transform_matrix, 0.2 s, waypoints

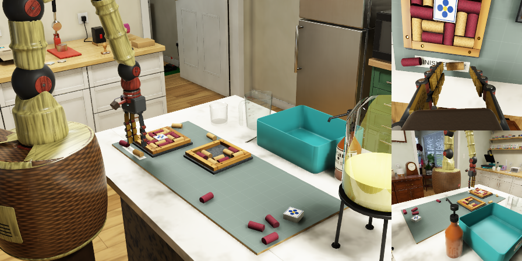R 394 -78 76, 1 -1 -100, -23 -97 1, 56. Base. Camera -879 -1191 832, 76 51 -40, 54 -84 -5
matrix: 0.974 -0.225 0.012 0.394 -0.225 -0.974 -0.013 -0.078 0.015 0.010 -1.000 0.076; gripper: 0.056
base: 0.000 0.000 0.000

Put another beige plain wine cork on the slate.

matrix: 0.976 -0.219 0.007 0.393 -0.219 -0.976 0.003 -0.073 0.006 -0.004 -1.000 0.071
